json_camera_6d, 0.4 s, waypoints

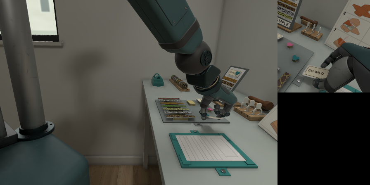R 228 74 487, -1 78 63, 100 0 3, 18, tips 15 24 124, 15 69 125, 6 43 69. Base. Camera 1107, 2 -96 -28
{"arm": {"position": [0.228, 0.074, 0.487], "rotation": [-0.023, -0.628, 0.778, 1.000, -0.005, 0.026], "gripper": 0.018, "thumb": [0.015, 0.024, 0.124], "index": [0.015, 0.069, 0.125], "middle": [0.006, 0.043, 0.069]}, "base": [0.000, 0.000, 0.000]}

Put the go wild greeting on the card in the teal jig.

{"arm": {"position": [0.225, 0.107, 0.414], "rotation": [-0.010, -0.532, 0.847, 0.999, 0.029, 0.030], "gripper": 0.003, "thumb": [0.015, 0.027, 0.123], "index": [0.016, 0.066, 0.124], "middle": [0.006, 0.043, 0.070]}, "base": [0.000, 0.000, 0.000]}
